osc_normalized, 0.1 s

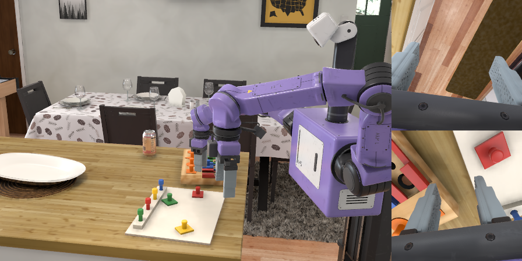R 408 -398 106, 0 -1 -100, 50 86 -1, 46. L 441 225 304, 0 0 -100, 0 100 0, 94. Base. Camera 659 1235 757, -13 -95 -29, -99 13 2

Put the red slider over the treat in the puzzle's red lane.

[0.024, 0.070, -0.048, 0.000, 0.000, 0.000, 0.02, 0.000, 0.000, 0.000, 0.000, 0.000, 0.000, -1.00, 0.000, 0.000, 0.000]
